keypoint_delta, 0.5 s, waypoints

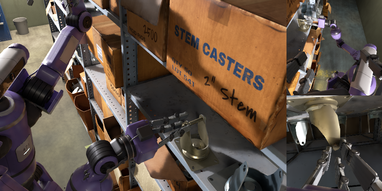R 111 519 539, 88 0 47, -44 -33 83, 17. L -292 264 824, 31 61 -73, -73 -34 -59, 128. Camera 643, 0 60 80, 100 0 0

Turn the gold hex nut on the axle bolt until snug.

R503510494491515517510480479
